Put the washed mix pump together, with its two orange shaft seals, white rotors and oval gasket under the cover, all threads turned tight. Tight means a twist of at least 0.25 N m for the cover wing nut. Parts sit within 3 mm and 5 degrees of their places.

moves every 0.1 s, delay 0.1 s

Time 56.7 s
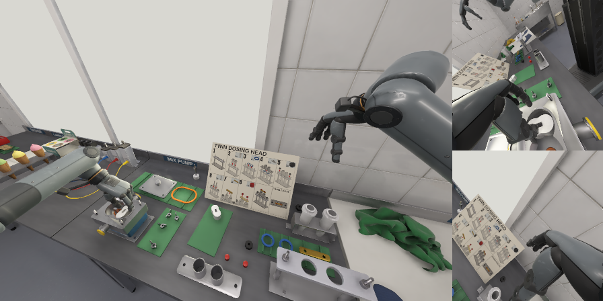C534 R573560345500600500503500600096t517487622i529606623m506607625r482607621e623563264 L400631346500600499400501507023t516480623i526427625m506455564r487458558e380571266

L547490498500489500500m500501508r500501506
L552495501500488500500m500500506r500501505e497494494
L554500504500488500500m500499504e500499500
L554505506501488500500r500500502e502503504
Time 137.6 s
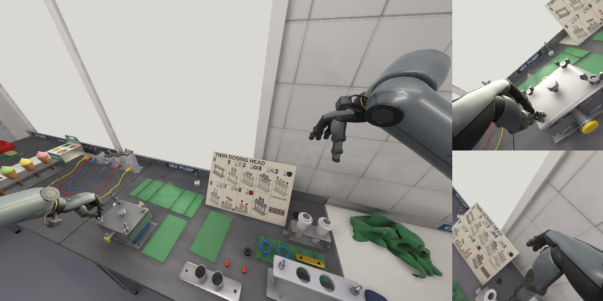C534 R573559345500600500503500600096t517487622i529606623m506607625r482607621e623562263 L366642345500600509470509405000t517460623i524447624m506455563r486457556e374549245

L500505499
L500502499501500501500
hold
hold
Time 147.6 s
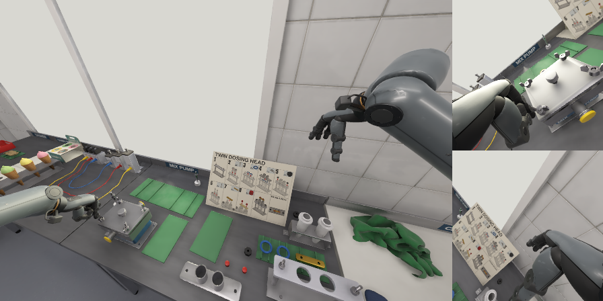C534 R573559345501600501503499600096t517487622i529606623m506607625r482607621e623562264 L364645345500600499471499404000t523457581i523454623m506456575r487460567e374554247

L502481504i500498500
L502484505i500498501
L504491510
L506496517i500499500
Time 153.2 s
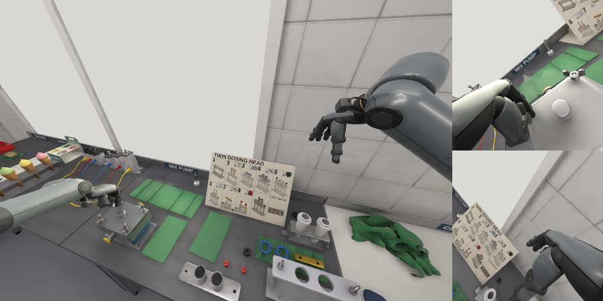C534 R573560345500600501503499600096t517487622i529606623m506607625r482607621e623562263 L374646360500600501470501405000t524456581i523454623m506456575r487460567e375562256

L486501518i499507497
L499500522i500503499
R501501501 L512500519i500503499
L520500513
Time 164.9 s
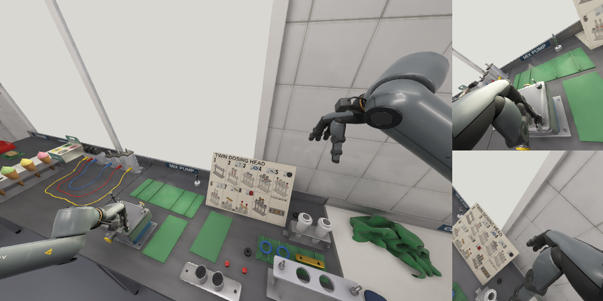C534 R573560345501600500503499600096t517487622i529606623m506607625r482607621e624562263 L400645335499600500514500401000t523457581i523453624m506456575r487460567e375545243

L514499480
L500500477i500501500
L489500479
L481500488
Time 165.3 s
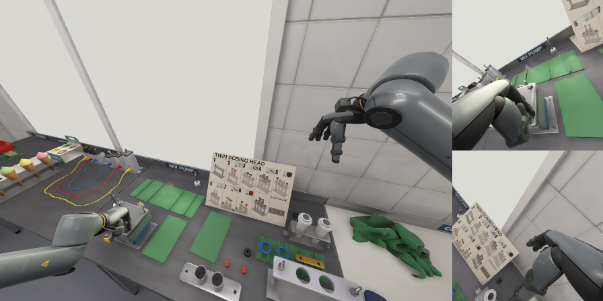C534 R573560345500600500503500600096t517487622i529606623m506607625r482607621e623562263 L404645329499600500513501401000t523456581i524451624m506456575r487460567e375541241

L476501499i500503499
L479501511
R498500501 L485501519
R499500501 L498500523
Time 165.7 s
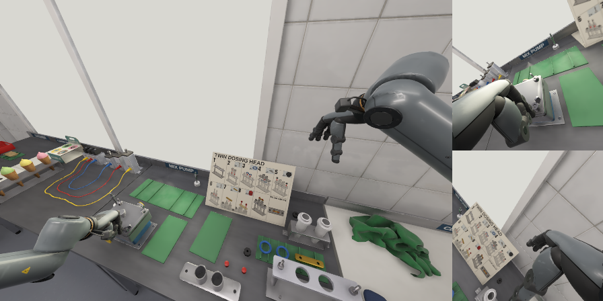C534 R573560345500600501503499600096t517487622i529606623m506607625r482607621e623562263 L396646329500600500513500401000t523456581i523454623m506456575r487460567e376538241

L510500521
L520500512
L524500501
L521499490i500499500
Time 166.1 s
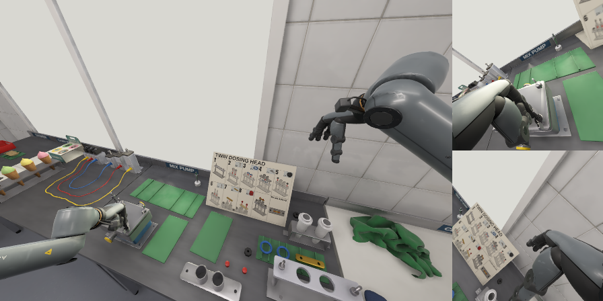C534 R573560345501600500503500600096t517487622i529606623m506607625r482607621e624562263 L400646335500600500514500401000t523456581i523453624m506456575r487460567e375546243

L515499481
L501499478
L489500479i500501500
L480500488i500501500
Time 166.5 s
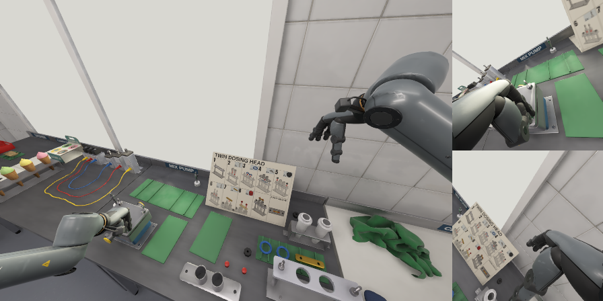C534 R573560345500600500503500600096t517487622i529606623m506607625r482607621e623562263 L403646328499600500513500401000t523456581i524451624m506456575r487460567e376540241

L476500499i500502499
L479501511i500503499
R498500501 L486501519i500502499
L497501523i500501499
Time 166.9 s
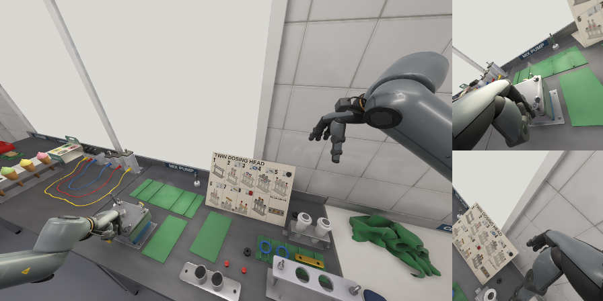C534 R573560345500600501503499600096t517487622i529606623m506607625r482607621e623562264 L396646328500600500513500401000t524456581i523456623m506456575r487460567e376539241

R500500501 L509500522i500499500
L519500513
L524500502i500494503
R501501500 L522500491i501493503
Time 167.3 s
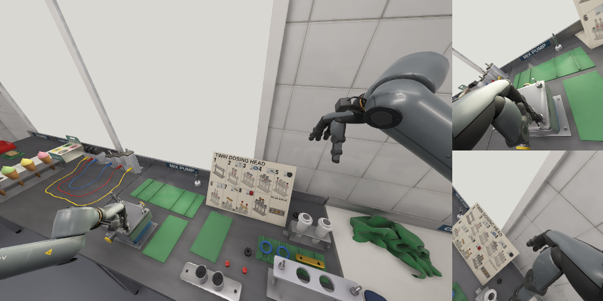C534 R573560345501600501503499600096t517487622i529606623m506607625r482607621e624562263 L399646336500600500514500401000t523456581i523461620m506456575r487460567e375545243

R502501500 L518500484i501492504
R504501500 L512502480
L504504479i500498501
L495505485
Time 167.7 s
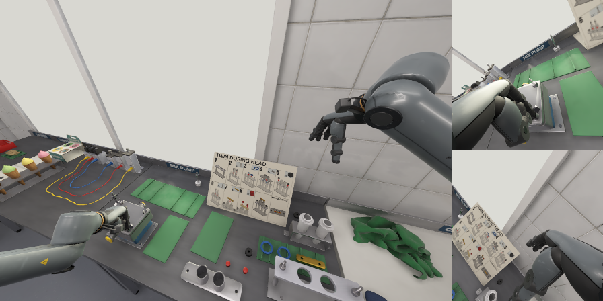C534 R574560345501600501503499600096t517487622i529606623m506607625r482607621e625562263 L402645330498600502514502401000t524456581i524445626m506456575r487460567e377539241

L486506494
R497499500 L481506505i499512497
L482506513i499512496
R493499501 L490506517i499510497
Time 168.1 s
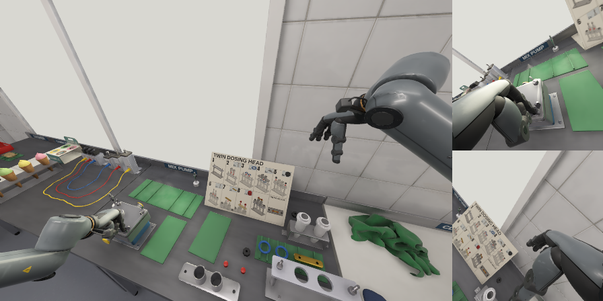C534 R573561345500600500503500600096t517487622i529606623m506607625r482607621e622562263 L397645329500600501513501401000t524456581i524445626m506456575r487460567e375539241

R495499502 L498504517i500505498
L513502510i500503499
R501500500 L522500501i500499500
R504501498 L522499490i500499500
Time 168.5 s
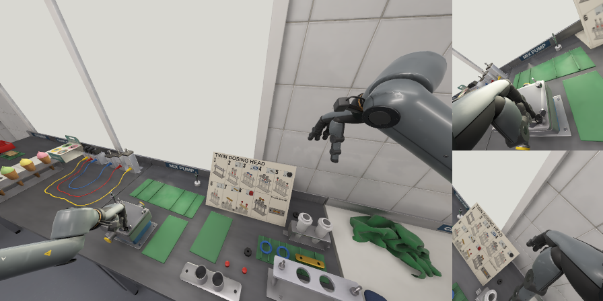C534 R573560345501600500503500600096t517487622i529606623m506607625r482607621e624562264 L399646335500600500513500401000t523456581i523455623m506456575r487460567e375545242

L516499482i500501500
R502499498 L502500478i500501500
L490500480
L481501488i500504499
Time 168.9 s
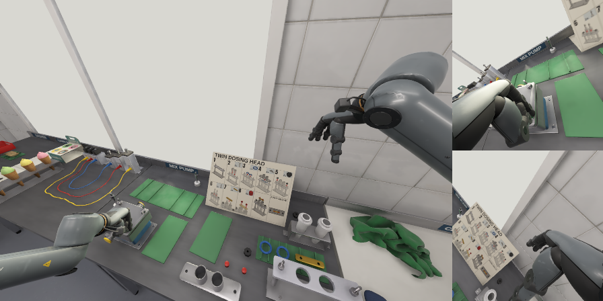C534 R573560345500600500503500600096t517487622i529606623m506607625r482607621e623562263 L404646329499600500513500401000t524456581i524450625m506456575r487460567e375543241

L476501498i500505498
R499500500 L478501509
L485500518i500503499
L496501522i500498501
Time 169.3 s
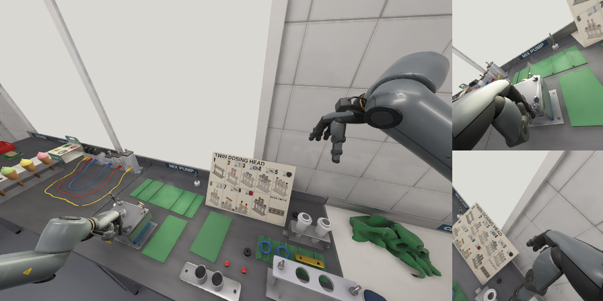C534 R573560345500600501503499600096t517487622i529606623m506607625r482607621e623562263 L397646328500600500513500401000t524456581i523457622m506456575r487460567e376539241

L506499520
L508491513i500497501
L505482507i500498501
L503479502
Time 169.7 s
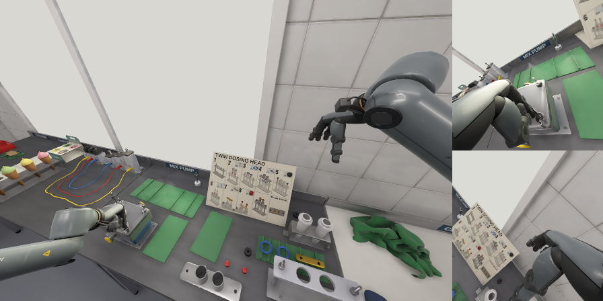C534 R573560345501600501503499600096t517487622i529606623m506607625r482607621e624562263 L398645335500600500513500401000t523457581i523454623m506456575r487460567e375544242

R502500499 L502481500
L500489500
hold
hold
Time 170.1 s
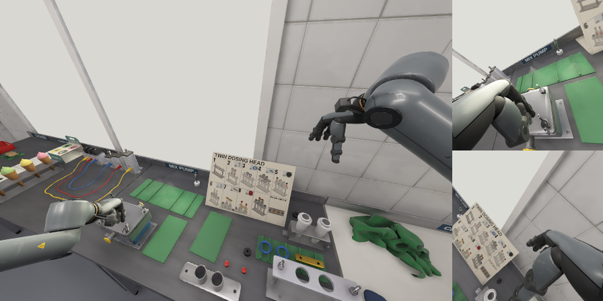C534 R573560345500600501503499600096t517487622i529606623m506607625r482607621e623562263 L398638336500600500513500401000t523456581i524452624m506456575r487460567e376538242

hold
L500500500
Lt500500507i501492502
Lt498508528i503473505
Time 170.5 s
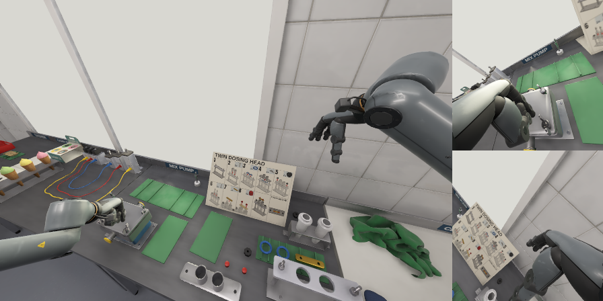C534 R573560345500600500503500600096t517487622i529606623m506607625r482607621e623562263 L398638336500600500513500401000t523456581i524452624m506456575r487460567e376538241

Lt495532541i504458503
Lt495550533i505452498
Lt496547514i504466495
Lt498527500
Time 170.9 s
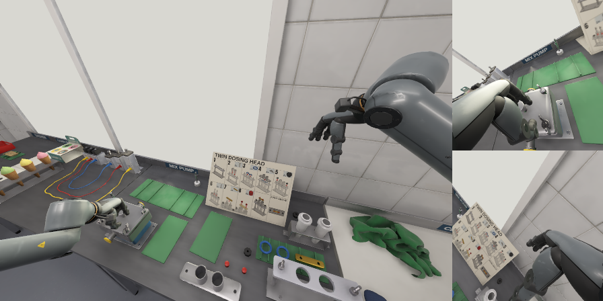C534 R573560345500600500503500600096t517487622i529606623m506607625r482607621e623562263 L398638336500600500513500401047t518494625i528406627m506456575r487460567e376538241

Lt499512497
hold
hold
hold
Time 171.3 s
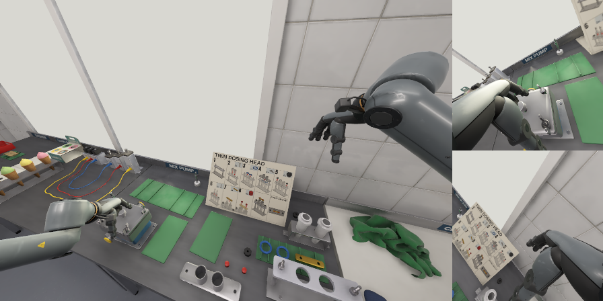C534 R573560345500600500503500600096t517487622i529606623m506607625r482607621e623562263 L398638336500600500513500401071t517512622i529394624m506456575r487460567e376538241

hold
hold
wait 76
L501499498500492500500t500491502i500503501
L502498495500484500500t500485502i499508502
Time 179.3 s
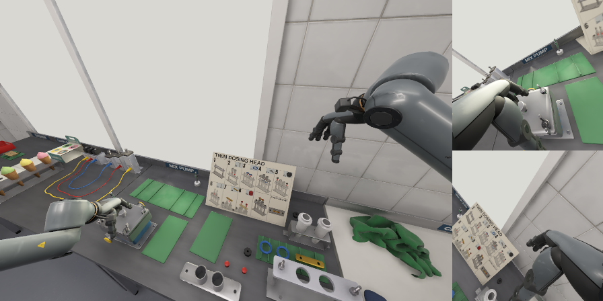C534 R573560345500600500503500600096t517487622i529606623m506607625r482607621e623562263 L398638335500600500515500401071t517513622i529394624m506456575r487460567e376538241

L502497494500476500500t500483501i499511501
L502498494500469500500t500488500i499512500
L504500495500466500500t500489500i499510500
L505503496500466500500t500487500i499511500
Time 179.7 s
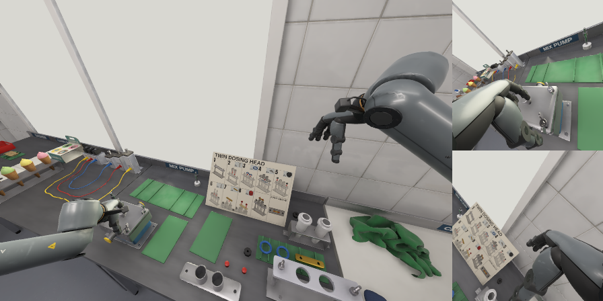C534 R573560345500600501503499600096t517487622i529606623m506607625r482607621e623562263 L399637333500600500552500414046t517494624i528408625m506456575r487460567e376540242

L504505496500467501500t500484500i499512500
L504505496500469501500t500488500i499510500
L503505497500475501500t500492500i499511500
L502505499500482500500t500494500i499512500
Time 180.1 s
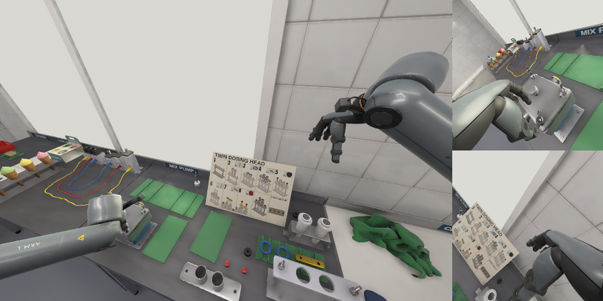C534 R573560345501600500503500600096t517487622i529606623m506607625r482607621e623562263 L401639331500600500585500447023t517478624i526422625m506456575r487460567e374554247

L501503499500491500500t500493500i499513500
Lt500498499i500505499
Lt501486496i499515495m500500498r500500498
Lt500498500i500503500m500500501r500499500
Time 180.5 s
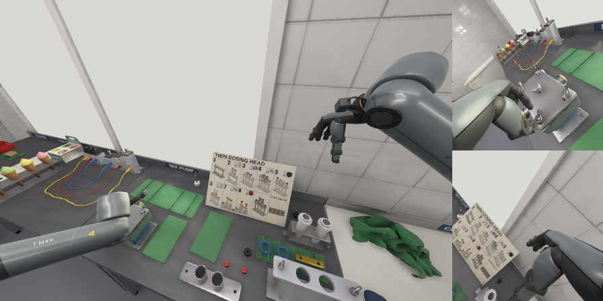C534 R573560345500600500503500600096t517487622i529606623m506607625r482607621e623562263 L401640331500600501591500458010t517472623i525435625m506456575r487460567e374560249

Lt500494499i499507499m500500499r500500499
Lt502485495i499516494m500500497r500500498
Lt500502501i500499501m500500501r500500501
L500503500i501492503m500500502
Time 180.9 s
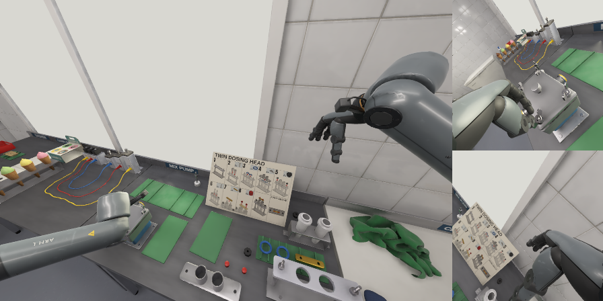C534 R573560345500600500503500600096t517487622i529606623m506607625r482607621e623562263 L401640331500600500590500457000t518460620i524449621m506456573r487460565e374560249

L500506500500501500500
L499508500499500500500
L499509500499497500500
L500510500500496500500i500499500
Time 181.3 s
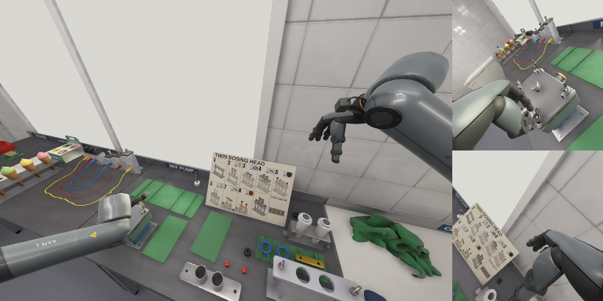C534 R573560345500600501503499600096t517487622i529606623m506607625r482607621e623562263 L401643331500600499591500458005t517469623i525438625m506456575r487459567e374563250

L500510500500499500500
L500507500500510500500
L500503500500523500500
L499500500500530500500
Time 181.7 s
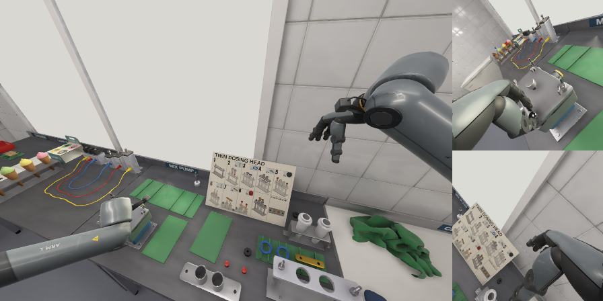C534 R573560345500600500503500600096t517487622i529606623m506607625r482607621e623562263 L401646331500600499587500450006t517469624i525438625m506456575r487459567e374564250

L499500500500532500500
L499500500500533500500t499500500i500501500
L499500501500532499500
L499500501500532499500t498499500
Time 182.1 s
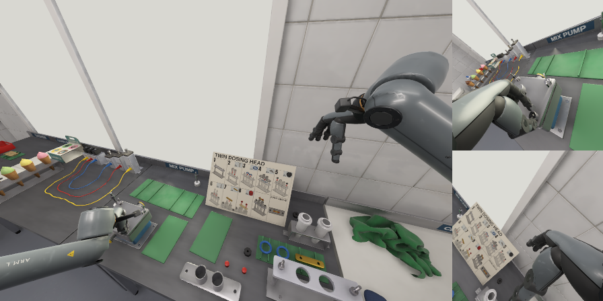C534 R573560345500600500503500600096t517487622i529606623m506607625r482607621e623562263 L400646332499600500555500416007t518470624i525437625m506456575r487459567e374553244

L499500500500532499500
L499500500500532499500
L499500501500533499500
L499500501500531500500t498499499i500502499
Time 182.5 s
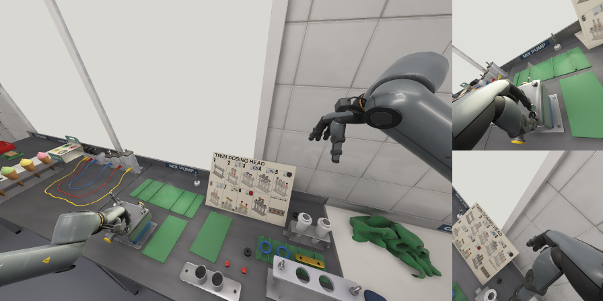C534 R573560345500600500503500600096t517487622i529606623m506607625r482607621e623562263 L400646332500600500510500401007t517470624i525437625m506456575r487459567e375544242

L499500501499528500500
L499500501499524500500
L499499501500519499500i500502500
L499499501501515500500t500498500r500500499
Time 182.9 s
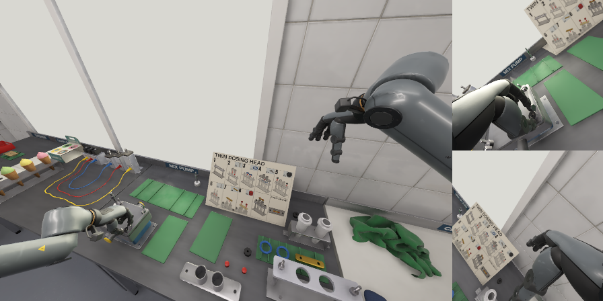C534 R573560345500600500503500600096t517487622i529606623m506607625r482607621e623562263 L400646332500600499469499405007t517470623i525437625m506456575r487459567e375542242

L499499501501513500500t500494499i499506499m500500498r500500498
L499500500500513500500t500490497i499508497m500500497r500500497
L500500500499515501500t500494498i500505498m500500497r500500497
L500500500499517501500t499497499i500502499m500500497r500500497
